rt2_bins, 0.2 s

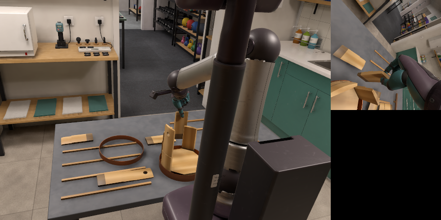R 513 -25 182, -5 -34 -94, 99 -16 1, 1, tips 15 35 124, 16 58 126, 7 44 66, -10 41 59, -21 40 53. Base. Camera -414 386 729, 83 -30 -47, -30 -95 7

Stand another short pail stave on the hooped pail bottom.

0 118 141 126 128 128 147 255 128 128 128 128 128 128 128 128 128 128 128 128 128 128 128 128 128 128
